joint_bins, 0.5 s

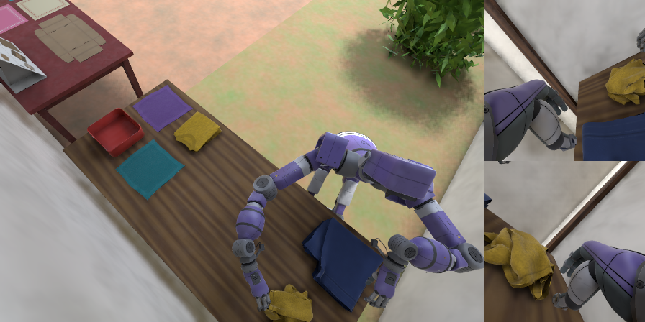R joints 102 43 -47 59 112 -47 -62, 748 -245 74, 48 31 -82, 52 65 55, 42, tips 15 19 124, 21 75 126, 4 75 125, -12 76 122. L joints 131 46 -75 124 50 -89 73, 569 115 166, 31 0 -95, -95 0 -31, 47, tips 15 -16 124, 21 -78 125, 4 -78 125, -12 -78 122. Torso joints 253. Base. Camera 750 -400 1196, -43 -12 -89, -38 92 6

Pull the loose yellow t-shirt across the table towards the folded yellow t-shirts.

112 111 144 119 158 132 87 110 128 128 128 128 128 128 128 128 128 128 128 128 127 128 128 128 127 128 128 125 128 128 128 128 128 128 128 128 128 128 128 128 129 128 128 128
